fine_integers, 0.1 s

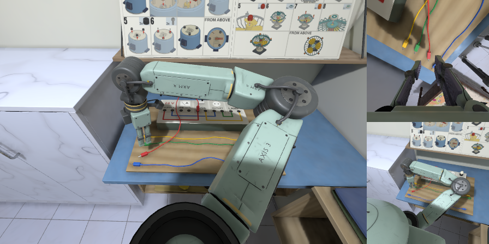R 563 160 928, -1 8 -100, -84 -54 -4, 32. Base. Camera 237 2 1346, 70 2 -72, 2 -100 0
56302,15956,92845,-26971,14660,682,3171,0,0,0

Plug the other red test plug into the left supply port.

56300,16056,90045,-26659,15286,1375,3172,5,0,0
